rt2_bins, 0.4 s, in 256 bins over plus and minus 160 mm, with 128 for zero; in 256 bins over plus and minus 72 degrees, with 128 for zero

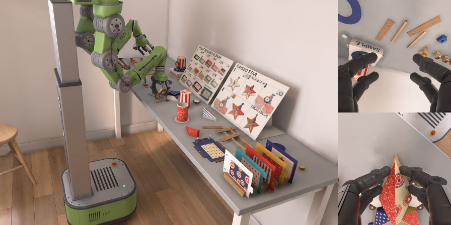R 403 -70 52, 0 0 -100, -60 80 -1, 11, tips 18 -12 146, 18 14 146, -18 29 146, -18 -29 146. L 495 382 184, 52 22 -82, -45 89 -4, 56, tips 18 36 147, 18 -36 147, -18 -35 147, -18 36 147. Base. Camera -256 -1632 763, 38 81 -44, 91 -41 4

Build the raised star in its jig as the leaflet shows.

0 130 130 123 128 128 128 255 128 128 128 128 128 128 128 128 128 128 128 128 128 128 128 128 128 128 141 128 128 128 128 128 128 128 128 128 128 128 128 128 128 128
